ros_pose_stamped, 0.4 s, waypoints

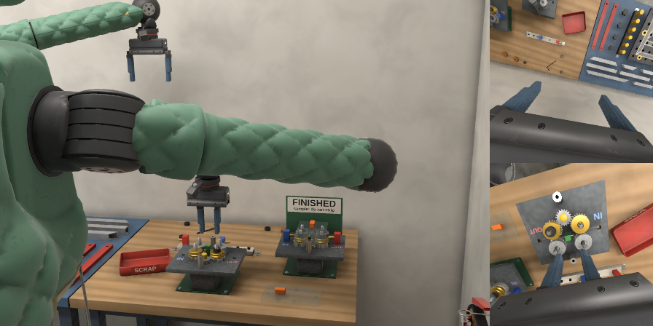R 635 -263 144, 0 0 -100, 1 100 0, 33. L 900 -17 540, 0 0 -100, 0 100 0, 110. Base. Camera -766 -656 718, 95 19 -26, 19 -98 -3
right_pose: {position: {x: 0.6345, y: -0.2631, z: 0.1440}, orientation: {x: -0.003, y: -1.000, z: -0.001, w: 0.002}}
right_gripper: {position: 0.0326}
left_pose: {position: {x: 0.9001, y: -0.0166, z: 0.5398}, orientation: {x: 0.000, y: -1.000, z: -0.001, w: 0.001}}
left_gripper: {position: 0.1100}
base: {forward: 0.0000, left: 0.0000, turn_left: 0.000}

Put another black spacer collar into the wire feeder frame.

right_pose: {position: {x: 0.7181, y: -0.2062, z: 0.1270}, orientation: {x: -0.003, y: -1.000, z: 0.001, w: 0.000}}
left_pose: {position: {x: 0.9010, y: -0.0165, z: 0.5389}, orientation: {x: 0.000, y: -1.000, z: -0.001, w: 0.001}}
